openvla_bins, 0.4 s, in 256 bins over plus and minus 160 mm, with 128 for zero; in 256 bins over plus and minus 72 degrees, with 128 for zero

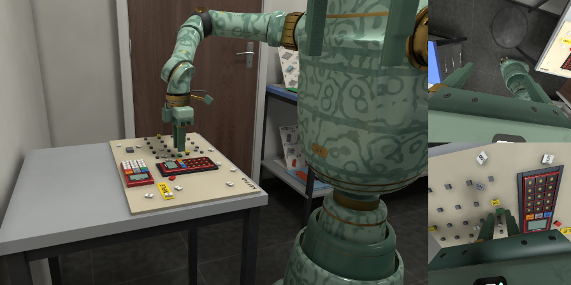R -101 9 977, -2 95 33, 43 30 -85, 24. L 151 -105 380, -2 94 33, -38 -31 87, 110. Base. Camera 372, 2 -95 -33

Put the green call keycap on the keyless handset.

129 130 129 128 128 128 56 128 128 128 128 128 128 255 128 128 128
